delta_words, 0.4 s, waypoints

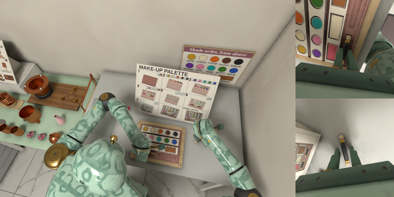R 248 917 296, 21 97 10, 43 0 -90, 27. L -57 903 222, 3 99 11, -20 11 -97, 12. Base. Camera 935, -4 86 52, 100 5 0

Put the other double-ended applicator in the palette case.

R right 0 tipaway 0 close 20 L down 1 open 15 B500500500
